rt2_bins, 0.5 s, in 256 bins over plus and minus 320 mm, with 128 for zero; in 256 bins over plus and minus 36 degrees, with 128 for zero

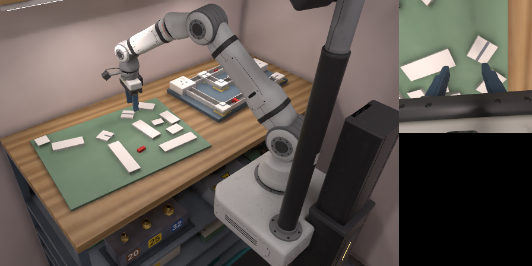R 674 151 965, -1 -1 -100, 98 -19 0, 54. Base. Camera -367 762 1744, 58 -54 -61, -66 -75 4

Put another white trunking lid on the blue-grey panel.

0 132 185 128 128 129 117 129 128 128 128
